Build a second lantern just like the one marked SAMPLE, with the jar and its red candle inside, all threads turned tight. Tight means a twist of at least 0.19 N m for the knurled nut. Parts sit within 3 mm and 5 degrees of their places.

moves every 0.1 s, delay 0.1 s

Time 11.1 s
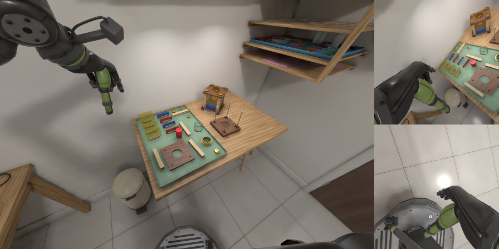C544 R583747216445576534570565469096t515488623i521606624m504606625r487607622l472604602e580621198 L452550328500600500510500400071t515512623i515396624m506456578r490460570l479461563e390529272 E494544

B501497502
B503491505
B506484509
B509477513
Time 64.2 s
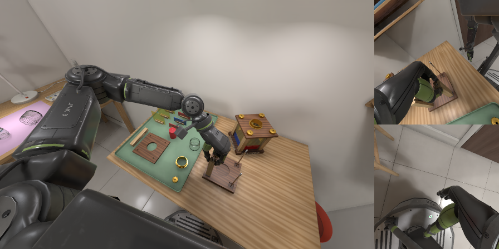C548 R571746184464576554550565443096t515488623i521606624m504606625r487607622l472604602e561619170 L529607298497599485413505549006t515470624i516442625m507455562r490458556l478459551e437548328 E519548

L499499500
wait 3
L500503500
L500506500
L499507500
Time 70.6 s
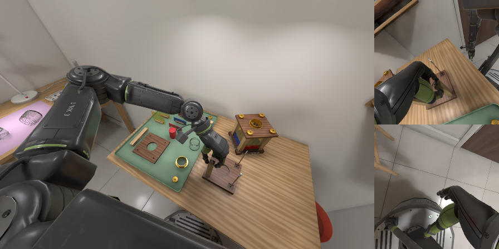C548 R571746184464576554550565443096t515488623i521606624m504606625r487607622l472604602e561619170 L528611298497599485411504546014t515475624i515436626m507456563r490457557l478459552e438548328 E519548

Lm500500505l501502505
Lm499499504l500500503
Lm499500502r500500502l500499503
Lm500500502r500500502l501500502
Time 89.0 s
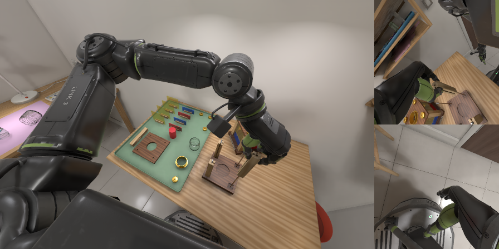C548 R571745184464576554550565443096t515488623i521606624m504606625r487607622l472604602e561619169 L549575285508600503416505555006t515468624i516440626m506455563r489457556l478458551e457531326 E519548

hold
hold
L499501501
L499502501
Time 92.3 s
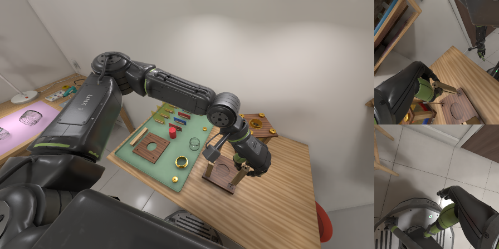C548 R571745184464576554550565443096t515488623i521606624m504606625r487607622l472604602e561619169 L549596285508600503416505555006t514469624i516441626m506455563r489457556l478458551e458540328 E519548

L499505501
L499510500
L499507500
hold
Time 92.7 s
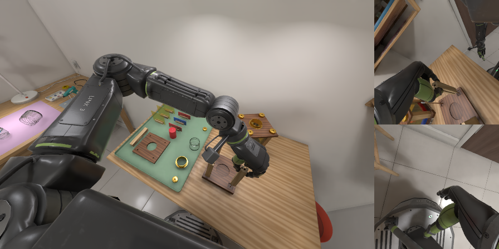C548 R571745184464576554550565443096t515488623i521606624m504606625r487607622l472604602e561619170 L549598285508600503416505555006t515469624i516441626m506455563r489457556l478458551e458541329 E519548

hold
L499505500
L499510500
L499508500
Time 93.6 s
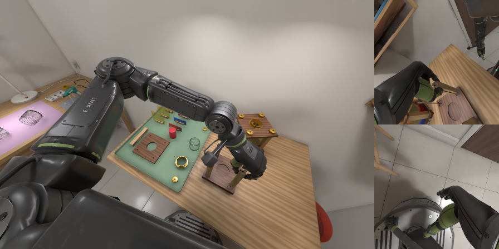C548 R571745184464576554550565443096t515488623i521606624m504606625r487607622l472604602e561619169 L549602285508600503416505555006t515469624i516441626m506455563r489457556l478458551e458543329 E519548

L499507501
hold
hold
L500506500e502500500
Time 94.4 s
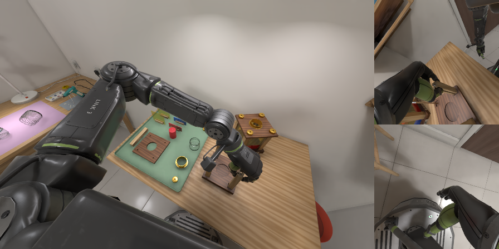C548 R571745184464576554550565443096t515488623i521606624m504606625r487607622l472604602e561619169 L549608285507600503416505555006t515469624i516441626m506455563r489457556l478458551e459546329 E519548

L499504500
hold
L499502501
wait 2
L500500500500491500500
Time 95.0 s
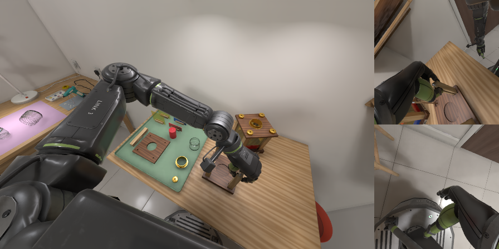C548 R571745184464576554550565443096t515488623i521606624m504606625r487607622l472604602e561619170 L549609285508600503416505555006t515469624i516441626m506455563r489457556l478458551e459547329 E519548

L501498499500486500500
L501499499500500500500
L500499501500514500500e503500500
L498499502500503500500
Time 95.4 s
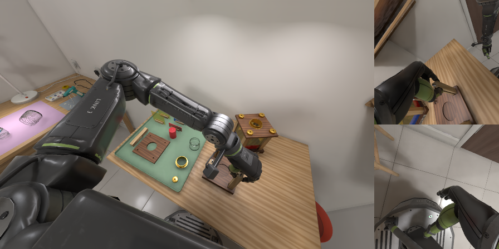C548 R571745184464576554550565443096t515488623i521606624m504606625r487607622l472604602e561619170 L549609285507600504413505548006t515469624i516441625m506455563r489457556l478458551e460545329 E519548

L496500503500488500500e496487499
L495500502500497500500e497491499
L497500501500512500500e500502500
L501500500500503500500
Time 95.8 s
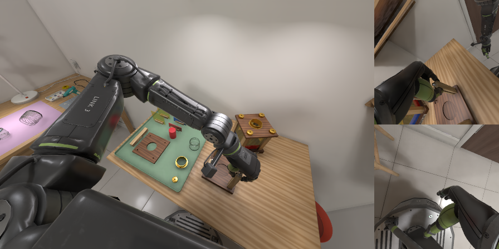C548 R571746185464576554550565443096t515488623i521606624m504606625r487607622l472604602e561619170 L548609285507600504413504549006t515469624i516440626m506455563r489457556l478458551e459542329 E519548

L504501498499488500500
L503501498500496500500
L501499500500512500500
L498499502500504499500
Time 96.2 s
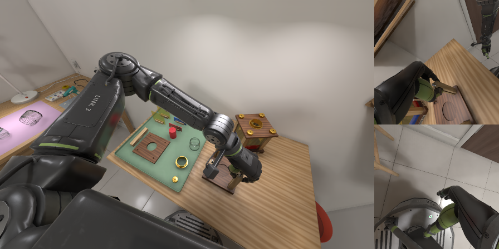C548 R571745184464576554550565443096t515488623i521606624m504606625r487607622l472604602e561619170 L549610285507600504412504548006t516469624i516441626m506455563r489457556l478458551e462541328 E519548

L495500503500488499500
L496500502500496500500
L500500500499513500500
L501500499499510500500e503502500
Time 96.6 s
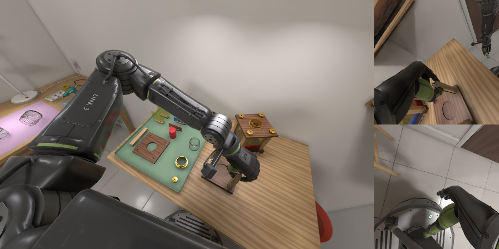C548 R571746184464576554550565443096t515488623i521606624m504606625r487607622l472604602e561619170 L548610285507600504412504548006t516469624i516441626m506455563r489457556l478458551e460539328 E519548

L500500500500497500500
L500500500500493500500
hold
hold
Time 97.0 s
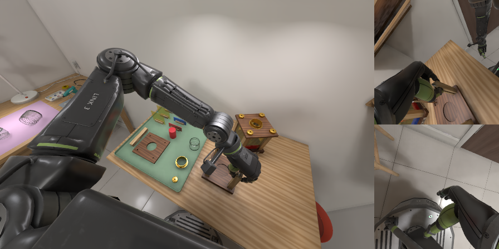C548 R571745184464576554550565443096t515488623i521606624m504606625r487607622l472604602e561619169 L549610285507600503414505551006t516469624i516441625m506455563r489457556l478458551e462538328 E519548

hold
L499500500
L499501500t503474490i505526488
Lt501491497i501509497
Lt500501500i500499500
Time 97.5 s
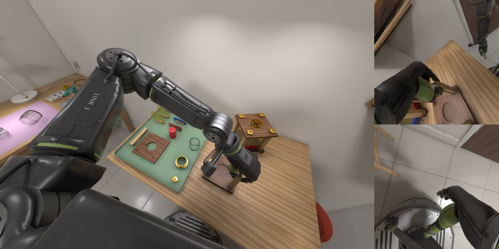C548 R571745184464576554550565443096t515488623i521606624m504606625r487607622l472604602e561619169 L549611285507600503414505551006t516469624i516440626m506455563r489457556l478458551e462538328 E519548

Lt500503500i500497500
Lt500505500i500495500
Lt500507500i500491500m500502503r500501502l500502504
Lt500505500m500501503r500502506l500501503
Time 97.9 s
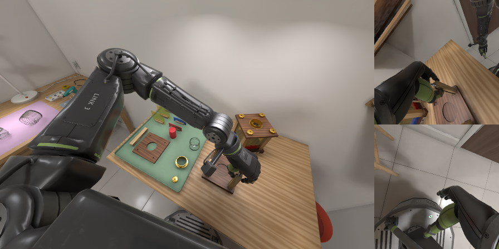C548 R571745184464576554550565443096t515488623i521606624m504606625r487607622l472604602e561619169 L549611285507600503414505551013t516473624i516436626m506455563r489457556l478458551e462538328 E519548

Lt499502500i499496500m500501507r500501504l501502506
Lm500501507l501500503
Lt500499500m500500506r500500502l500500503
Lt500499500m500500502l500500502
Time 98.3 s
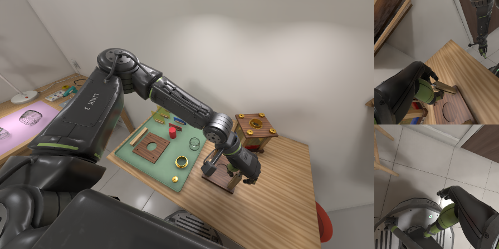C548 R571745184464576554550565443096t515488623i521606624m504606625r487607622l472604602e561619169 L549611285507600503414505551018t515477624i515430626m507457570r490459561l478460556e462538328 E519548

Lm500500503r500500502
Lm500500503r500500502
Lm499499504r500500502l501500501
hold
L499495501m499498504r500500502
L499485500m500499503r500501501l500501501
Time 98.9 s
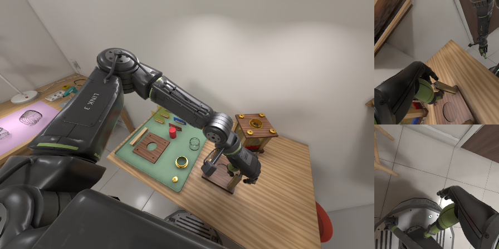C548 R571745184464576554550565443096t515488623i521606624m504606625r487607622l472604602e561619169 L549610285507600503414505551018t515476624i515430626m506457574r490459565l479460559e462538328 E519548

L498474504t500499500i500501499m500500501
L495467512m500500499r500501501
L490470525i500501500e476493499
L484481539500499501500
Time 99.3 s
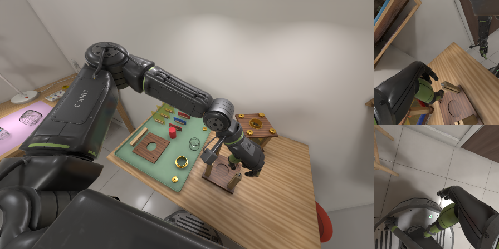C548 R571745184464576554550565443096t515488623i521606624m504606625r487607622l472604602e561619169 L548599289507600503414505551017t515475624i515431625m506456575r490460566l478461560e457535328 E519548

L479490547m500500499
L476493547
L474494546499499501500
L472496546e472510497
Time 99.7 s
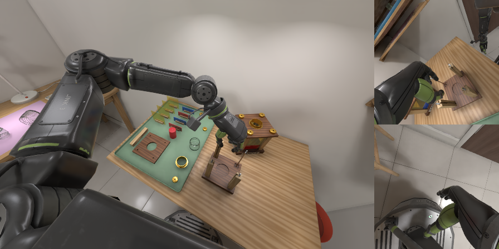C548 R571745184464576554550565443096t515488623i521606624m504606625r487607622l472604602e561619169 L539594308506600503413504550017t515475624i515431626m506456574r490460566l478461560e444539327 E519548

L470501543e473509495
L468506540500499501500e476510495
L465510538e477512494
L464511536500500501500e478511494
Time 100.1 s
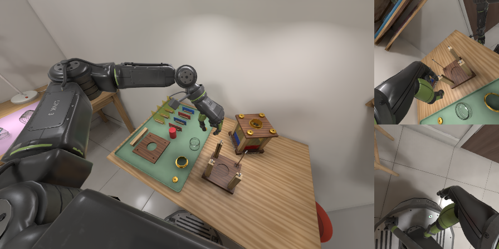C548 R571745184464576554550565443096t515488623i521606624m504606625r487607622l472604602e561619169 L525596327505600502412504548017t515475624i515431626m506456574r490460566l478461560e432544326 E519548

L462513534500500502500e480511493
L461515532500499502500e481510493
L460516530e480510492
L458516527500499501500e481509491
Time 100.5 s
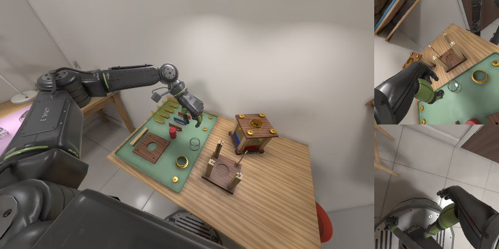C548 R571745184464576554551565443096t515488623i521606624m504606625r487607622l472604602e561619169 L508602341504600501412502548017t515475624i515431626m506456574r490460566l478461560e422549323 E519548

L456517525e482509491
L457517522499499501500e484508491
L455517520
L455518518
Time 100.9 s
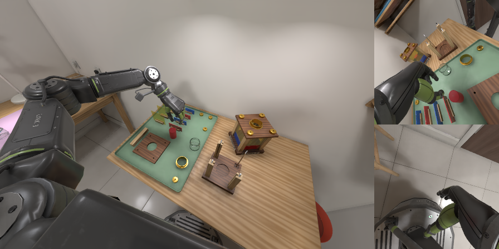C548 R571746184464576554550565443096t515488623i521606624m504606625r487607622l472604602e561619170 L489610352503600501411502546017t515475624i515431626m506456574r490460566l478461560e414553319 E519548

L454519516500500502500
L454519513
L455518511500499501500e488504491
L458517508500499501500e489502492
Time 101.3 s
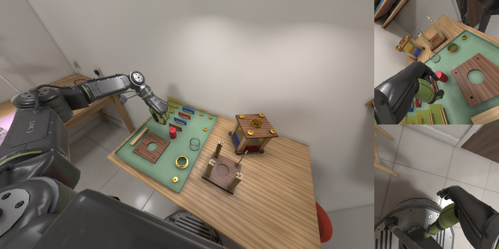C548 R571746184464576554551565443096t515488623i521606624m504606625r487607622l472604602e561619170 L469618359502600500411501546017t515475624i515431626m506456574r490460566l478461560e408557314 E519548

L459517505
L460517503
L466514503500499501500
L474511502
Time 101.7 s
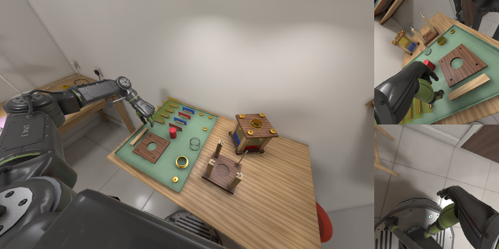C548 R571745184464576554551565443096t515488623i521606624m504606625r487607622l472604602e562619169 L451626361501600500411501545017t515475624i515431626m506456574r490460566l478461560e403559311 E519548

L485506502
L495502501
hold
L501499500
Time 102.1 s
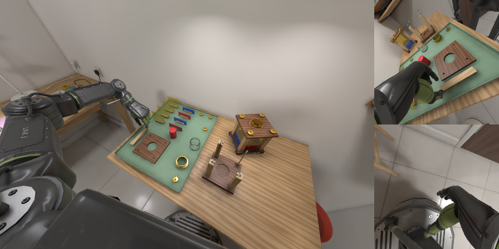C548 R572745184464576554551565443096t515488623i521606624m504606625r487607622l472604602e562619169 L445628362501600500411500545017t515475624i515431626m506456574r490460566l478461560e402560309 E519548

hold
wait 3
L502499499
L503499499
hold
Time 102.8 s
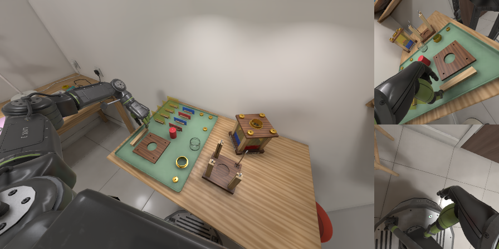C548 R571745184464576554551565443096t515488623i521606624m504606625r487607622l472604602e562619169 L445628362500600500411500545017t515475624i515431626m506456574r490460566l478461560e402560309 E519548

hold
hold
L500499501499496500500
L499499502499492500500
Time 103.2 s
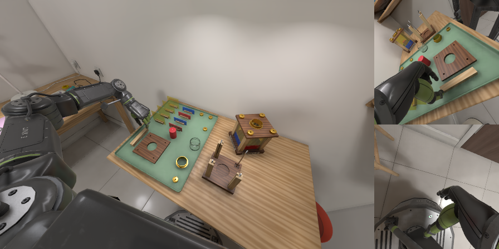C548 R571745184464576554551565443096t515488623i521606624m504606625r487607622l472604602e562619169 L445628362500600500410500544017t515475624i515431626m506456574r490460566l478461560e402560309 E519548

L498499504500487500500
L497499505501483501500
L497498505500481501500e490494491
L497498505500481500500
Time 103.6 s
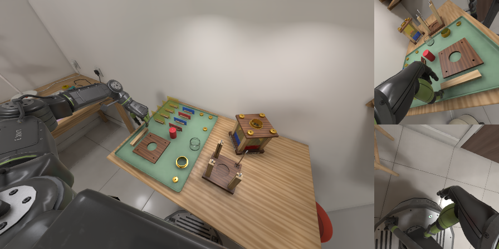C548 R572745184464576554551565443096t515488623i521606624m504606625r487607622l472604602e562619169 L444628364500600500403500524017t515475624i515431626m506456574r490460566l478461560e399560307 E519548

L497498505500481500500
L497499504500482500500
L497498504501482500500
L497498504501481500500
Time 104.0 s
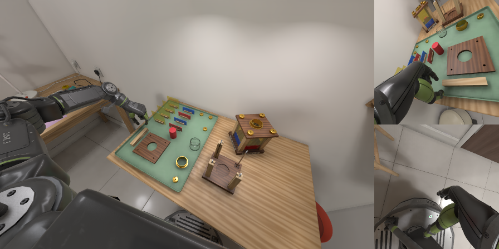C548 R572745184464576554551565443096t515488623i521606624m504606625r487607622l472604602e562619169 L442628366500600499400500496017t515475624i515431626m506456574r490460566l478461560e395558302 E519548

L497498504500481500500
L497499503500481500500
L497499503500482500500
L497499502500482500500
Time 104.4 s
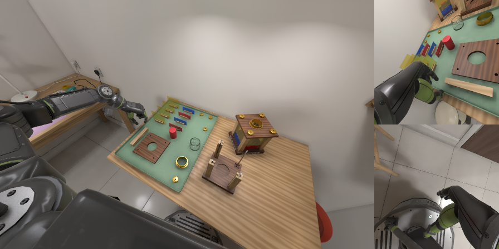C548 R572745184464576554551565443096t515488623i521606624m504606625r487607622l472604602e562619169 L440628367500600500406500467017t515475624i515431626m506456574r490460566l478461560e391557297 E519548

L498498502500482500500
L498498501500481501500
L497499500500481501500
L498499500501481500500
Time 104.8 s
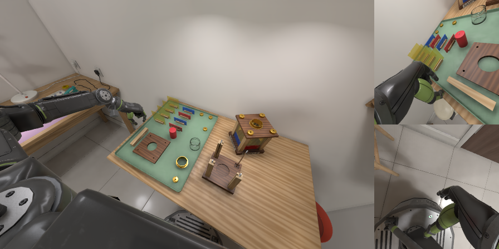C548 R572745184464576554551565443096t515488623i521606624m504606625r487607622l472604602e562619169 L439627368500600499418500442017t515475624i515431626m506456574r490460566l478461560e388556293 E519548

L498499500501482500500
L498499499500481500500
L498499498499481500500
L498499497500481500500
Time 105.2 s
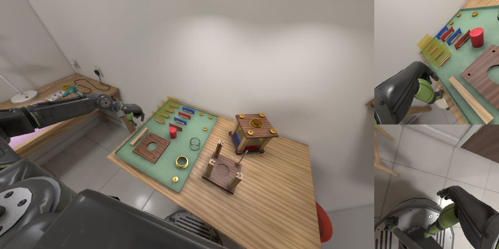C548 R572745184464576554551565443096t515488623i521606624m504606625r487607622l472604602e562619170 L437627368500600500438500422017t515475624i515431626m506456574r490460566l478461560e385556289 E519548

L498499496500481500500
L498499495500481500500
L498499495500481501500
L499500495500481500500
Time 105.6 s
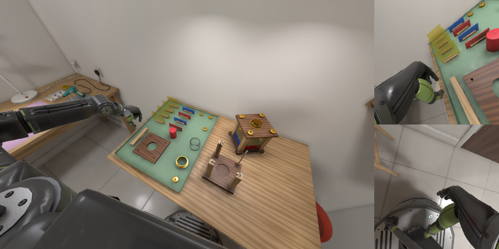C548 R572745184464576554551565443096t515488623i521606624m504606625r487607622l472604602e562619170 L436627365500600500462500407017t515475624i515431626m506456574r490460566l478461560e384555286 E519548

L500500495500481500500
L499500493500481500500
L499499492500481500500
L499500492499481500500
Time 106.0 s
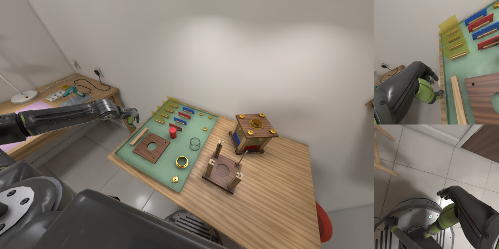C548 R572745184464576554551565443096t515488623i521606624m504606625r487607622l472604602e562619170 L435627363501600501490501401017t515475624i515431626m506456574r490460566l478461560e383555285 E519548

L500500492499482500500
L500500491500482501500
L500500490500481501500
L501500490500481500500
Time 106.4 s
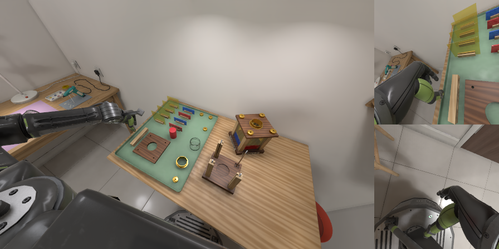C548 R572745184464576554551565443096t515488623i521606624m504606625r487607622l472604602e562619170 L434627359500600501518501402017t515475624i515431626m506456574r490460566l478461560e383556285 E519548

L501500489499481500500
L500500488499481500500e504499509
L500500488500482501500e505499511
L501500489500482501500e506499510
